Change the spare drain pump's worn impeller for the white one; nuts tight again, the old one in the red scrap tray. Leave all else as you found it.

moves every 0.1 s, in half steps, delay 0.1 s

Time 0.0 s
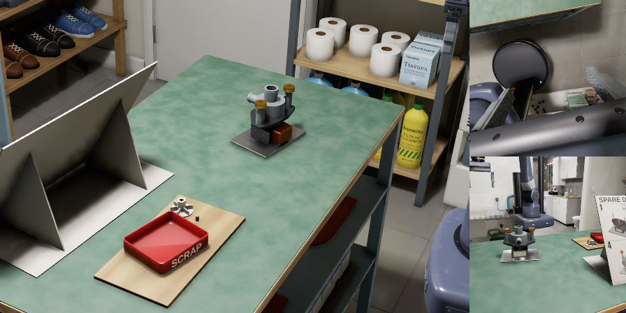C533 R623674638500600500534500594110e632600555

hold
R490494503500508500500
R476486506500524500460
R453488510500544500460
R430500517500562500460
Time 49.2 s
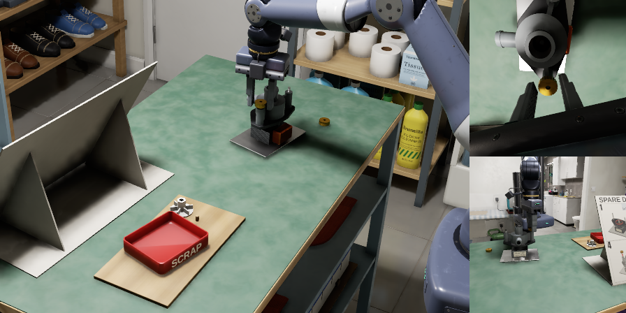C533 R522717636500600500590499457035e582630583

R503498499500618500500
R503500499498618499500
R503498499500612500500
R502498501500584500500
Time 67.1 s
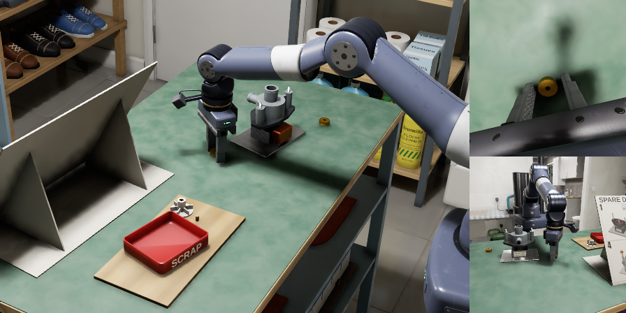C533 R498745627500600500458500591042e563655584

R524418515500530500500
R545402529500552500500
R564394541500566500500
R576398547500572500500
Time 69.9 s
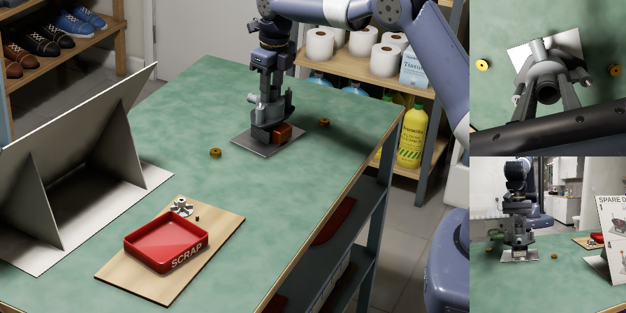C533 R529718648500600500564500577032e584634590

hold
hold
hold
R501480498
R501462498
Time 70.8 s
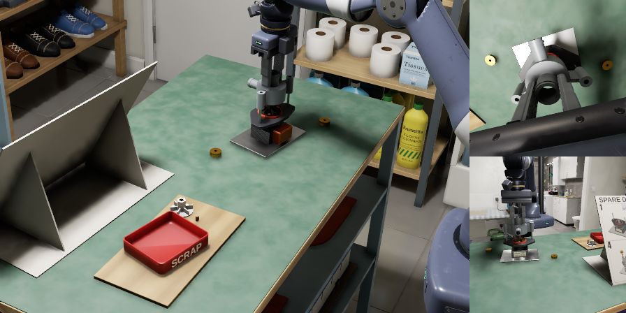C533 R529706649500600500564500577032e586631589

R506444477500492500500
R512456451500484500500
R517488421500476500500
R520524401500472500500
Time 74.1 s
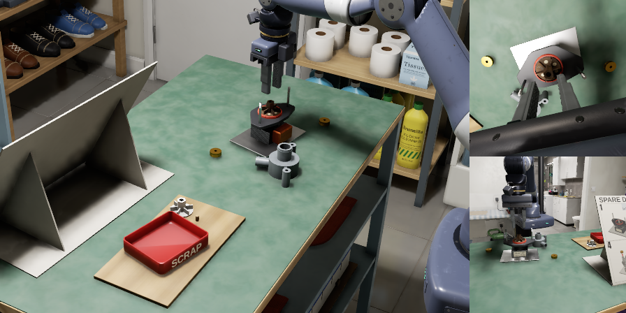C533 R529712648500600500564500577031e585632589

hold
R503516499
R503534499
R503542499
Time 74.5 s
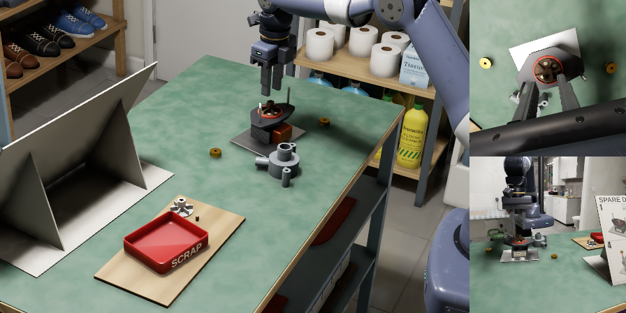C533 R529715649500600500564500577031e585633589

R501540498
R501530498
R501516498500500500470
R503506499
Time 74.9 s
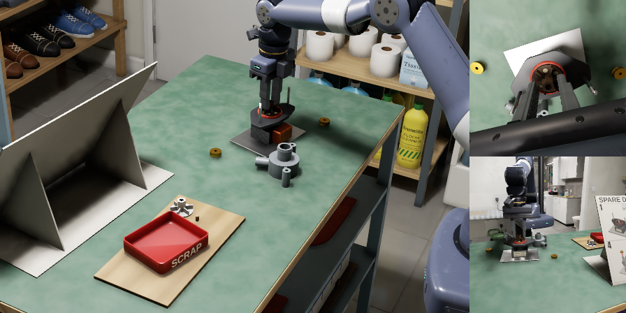C533 R529723649500600500564500577030e584635591

hold
hold
hold
hold
R503482499
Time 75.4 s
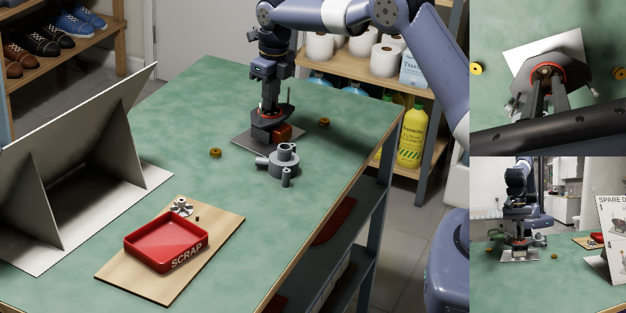C533 R529723649500600500564500577015e583636591

R503466499
R501452498
R500446496
R495446485
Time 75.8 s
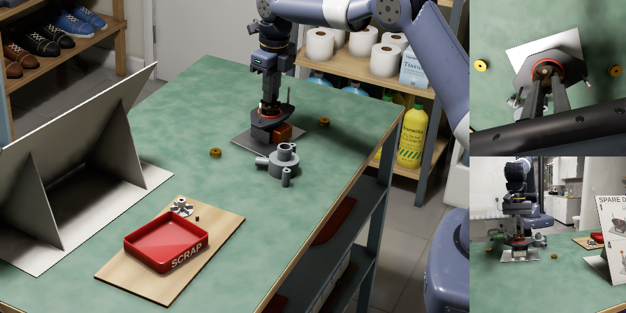C533 R529717649500600500564500577015e584634590

R487456467500498500500
R471474436500496500500
R456492407500494500500
R447500391500494500500
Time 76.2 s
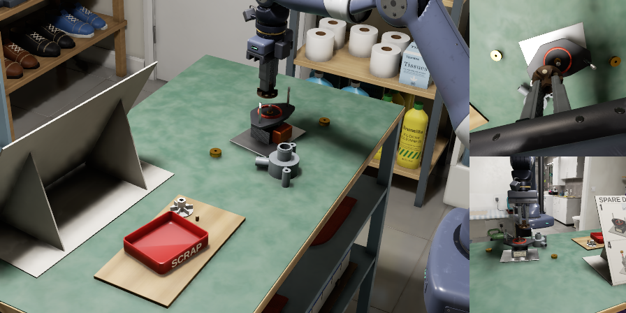C533 R525708641500600500563500578015e584629584

R446504388500492500500
R447508389499492502500
R449510391499492502500
R447512389498492499500
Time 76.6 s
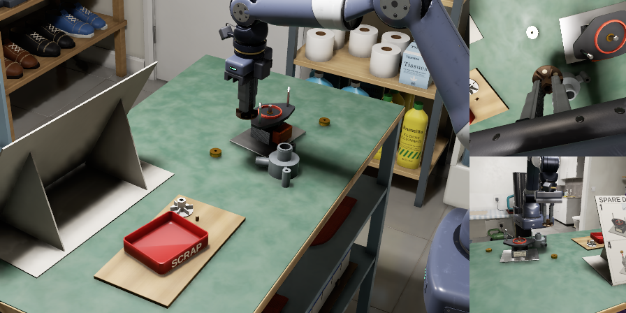C533 R513709616500600501559499581015e580624572

R446512388498492499500
R447514389499492502500
R449514391499492502500
R447514389500492500500
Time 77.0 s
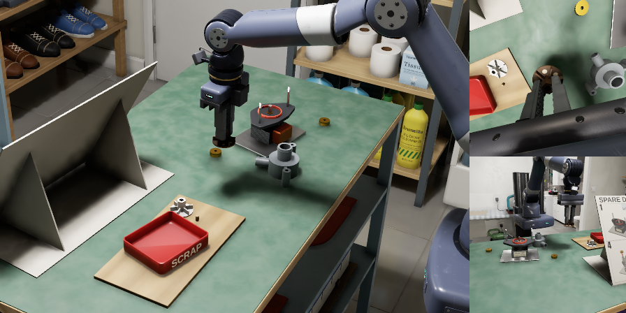C533 R501713592500600500554500584015e574624562

R448516393500494500500
R447516391499492502500
R449518391497492501500
R450518392497492501500
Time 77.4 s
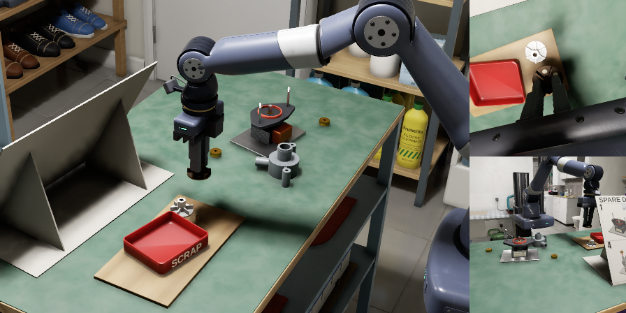C533 R489716567500600501549499587015e567629551

R452520399500492500500
R462518420
R472516438499496502500
R484510462
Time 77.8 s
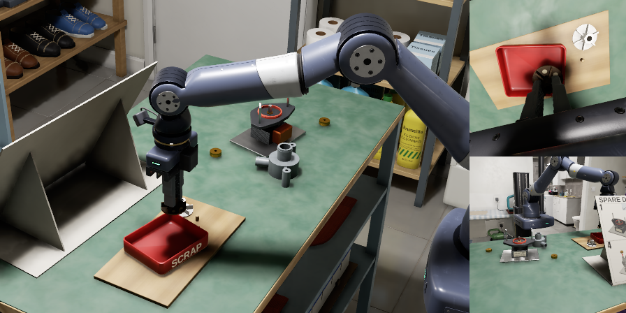C533 R479721545501600501544499590015e559637541

R492506480
R498502495
hold
R502498501
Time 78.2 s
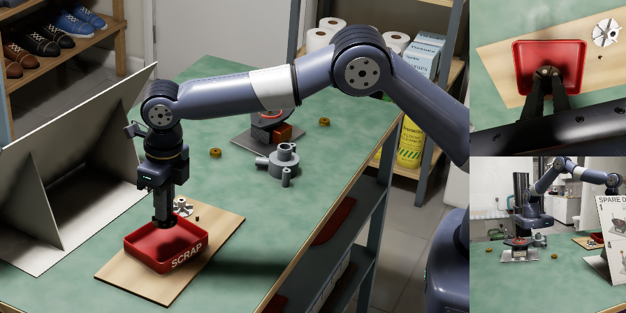C533 R476723540500600500543500590015e557640539

R502498501
hold
hold
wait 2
R505498504
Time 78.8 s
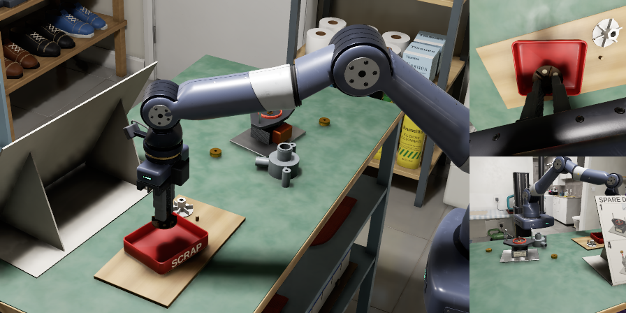C533 R476723540500600500543500590015e557640539

hold
R503496503
hold
hold
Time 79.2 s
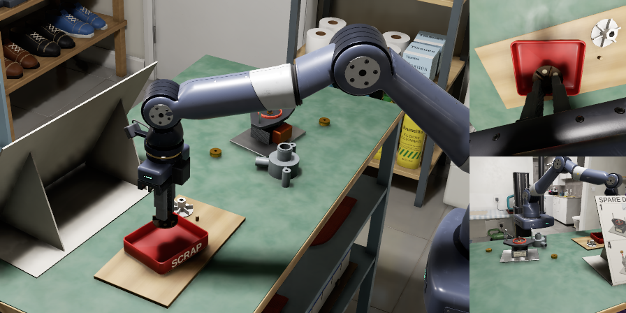C533 R476723540500600500543500590015e557639539

R506514500
R510532497
R510548497
R506556500
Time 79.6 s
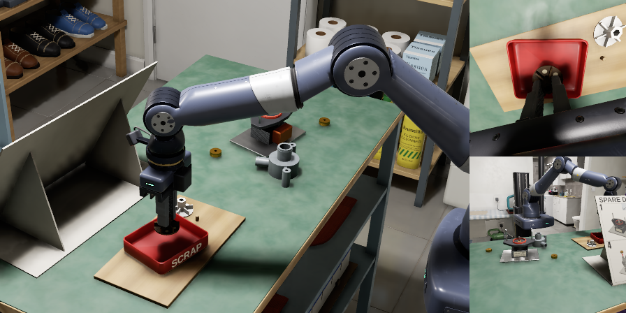C533 R477728540500600500543500590015e557640539

R506548502
R504530501
R502518501
R502512501500498500515
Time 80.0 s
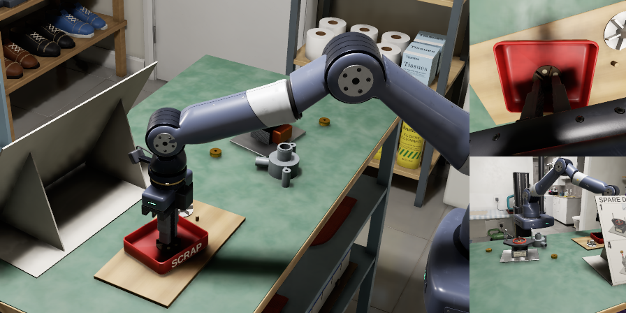C533 R477737540500600500543500590015e555643539

R502504501
hold
hold
hold
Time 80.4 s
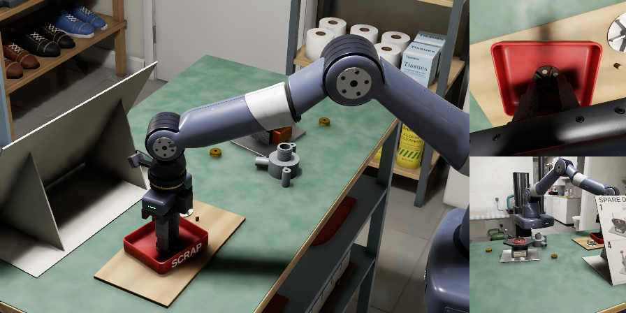C533 R477739540500600500542500591030e554644539

hold
R504476501
R505458508
R509454540500496500500
R513462575500492500500
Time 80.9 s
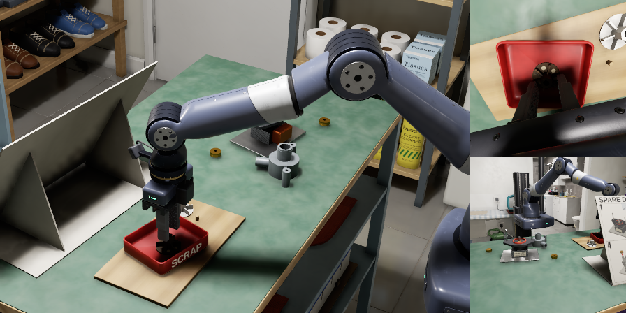C533 R478733541500600500542500591030e556642539

R516474600500490500500
R519492603500490500500
R515502591500490500500
R512506571500490500500
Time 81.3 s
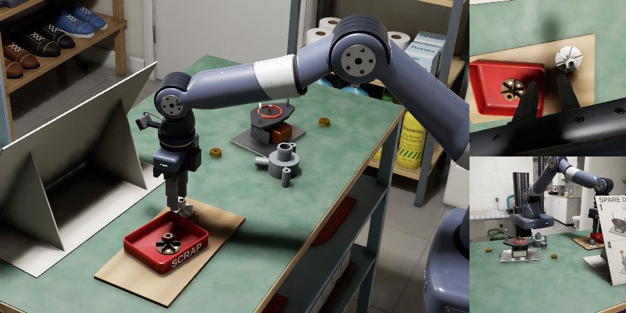C533 R481729562500600500535500594030e558639549

R510510542
R505510521500496500500
hold
R502500501
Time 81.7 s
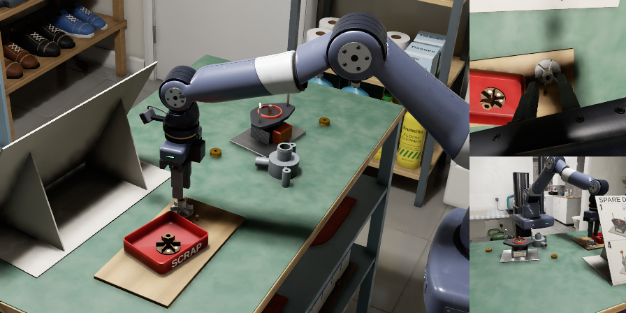C533 R482731570500600500530500595030e558640554

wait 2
R502498501
hold
R502506501
R502520501
R502528501
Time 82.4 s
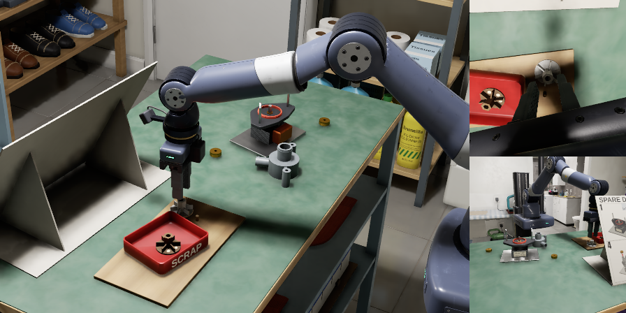C533 R482732570500600500531500595030e558641554

R502528501
R502522501
R502514501
R502506501500500500470
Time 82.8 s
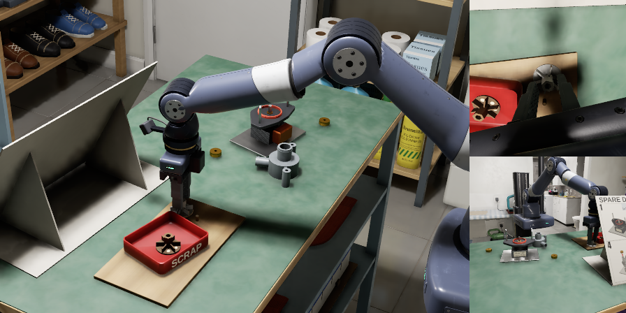C533 R482738570500600500531500595030e557644554

R502502501
hold
hold
hold
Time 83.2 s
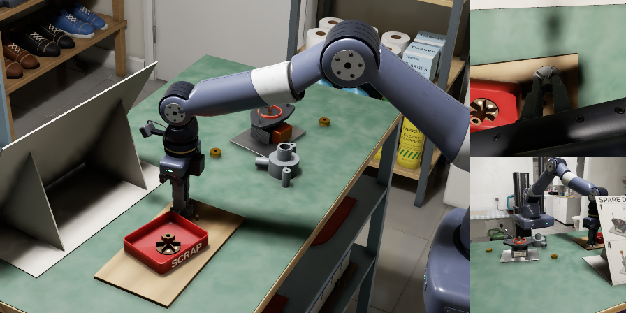C533 R482739570500600500531500595016e556644555

hold
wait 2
R509482510500502500500
R517464523500506500500
R532448550500508500500
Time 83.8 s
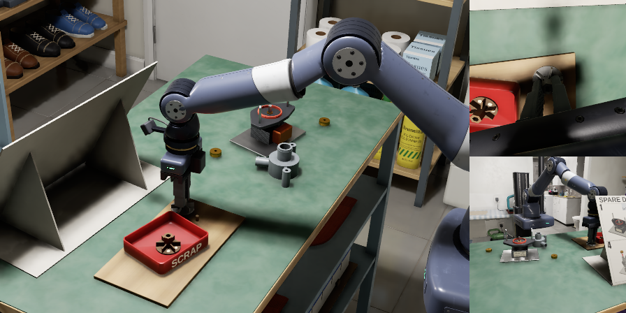C533 R483737572500600500532500595015e557643555

R549444576500510500500
R560440592500514500500
R563440600500514500500
R564442603500514500500
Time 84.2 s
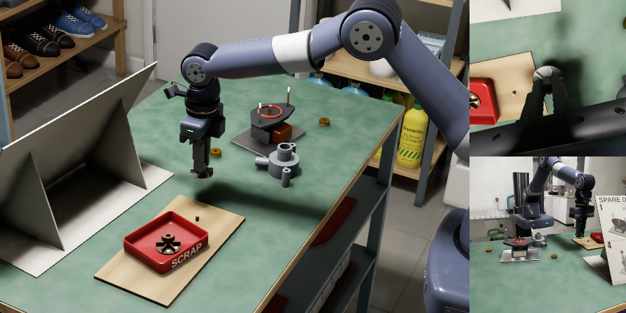C533 R493725589500600500540500592015e565634561

R566444603500514500500
R566446603501514498500
R564448603501514498500
R564450603502514501500
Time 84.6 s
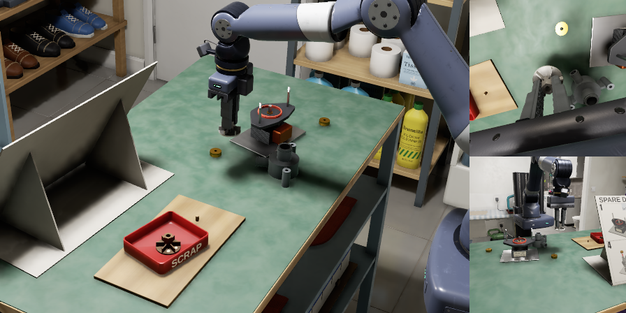C533 R507713612500600499550500587015e575628571

R566452603502514501500
R566452603500514500500
R564456598500514500500
R556466585501512498500
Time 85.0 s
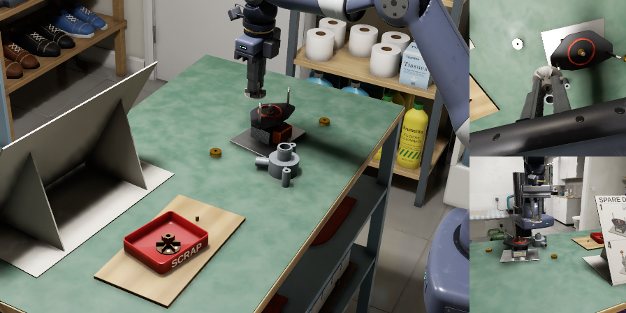C533 R521702635499600499559501581015e583627580

R543476567501510498500
R527486542
R516494521502504501500
R508498507
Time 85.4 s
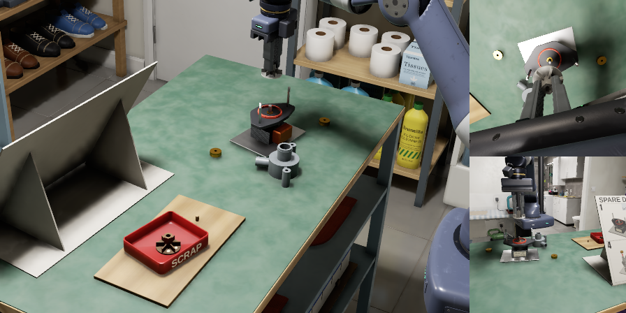C533 R528698648500600500563500577015e586630587

hold
hold
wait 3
R501500496
R500500496
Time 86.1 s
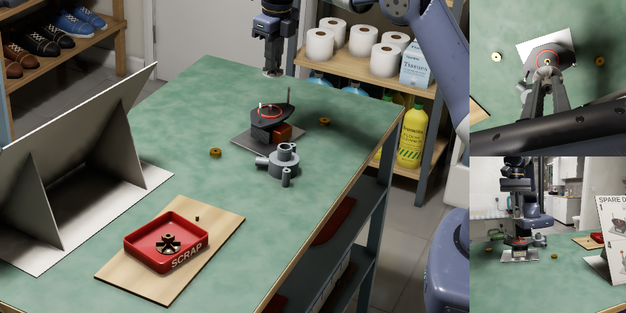C533 R529698649500600500564500577015e587630587

hold
hold
hold
R502518501
R502538501
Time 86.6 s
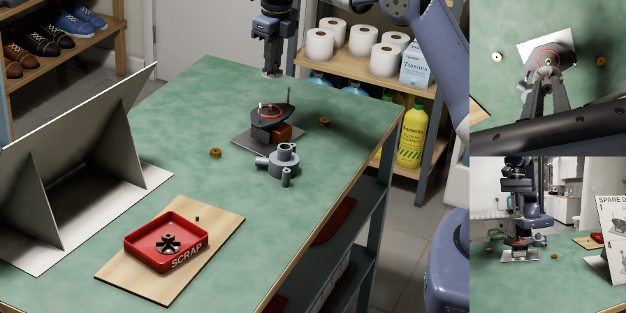C533 R529698648500600500564500577015e587630587

R502558501
R502568501
R503564499
R503546499
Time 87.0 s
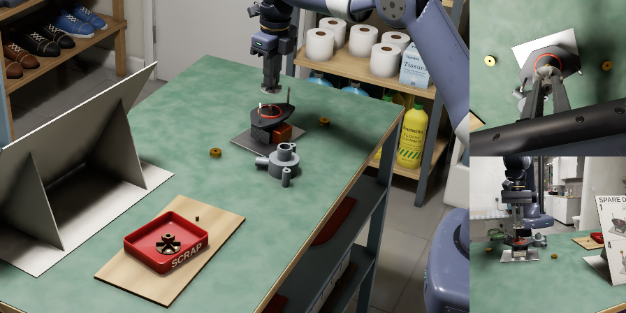C533 R529710649500600500564500577015e585632589

R503530499
R503518499
R501512498
R501510498
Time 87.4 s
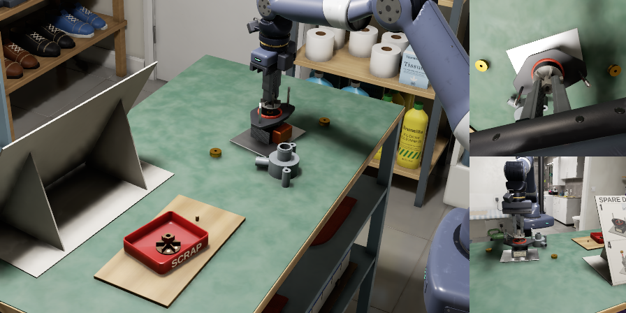C533 R529718649500600500564500577015e584634590

R503506499
hold
hold
hold
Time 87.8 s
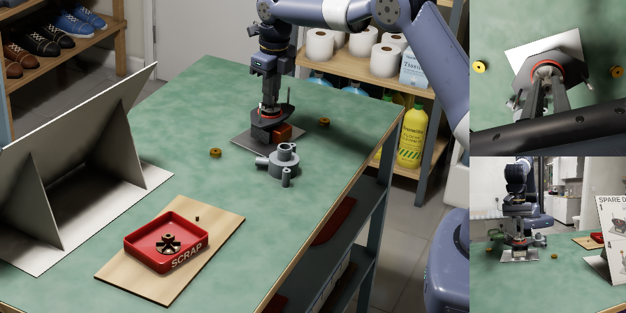C533 R529720649500600500564500577015e584635590

R501498498
R501500498
R501508498
R503514499
R503514499
R503512499
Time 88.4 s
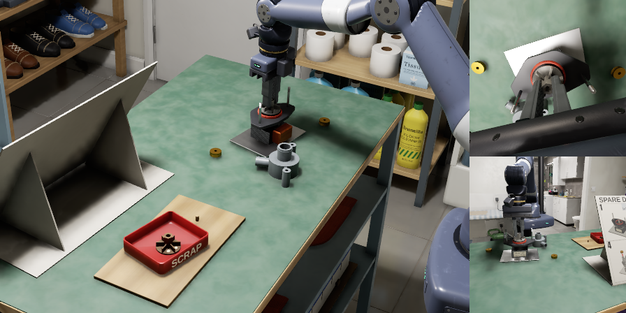C533 R529722649500600500564500577015e584635591

hold
hold
R501502498498500499515
hold
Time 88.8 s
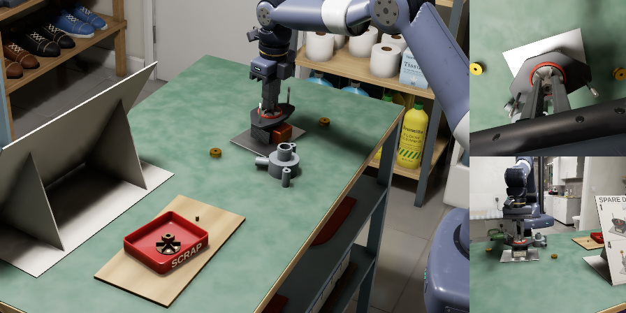C533 R529723649500600500564500577015e583635591

hold
hold
R503496499
R503478499
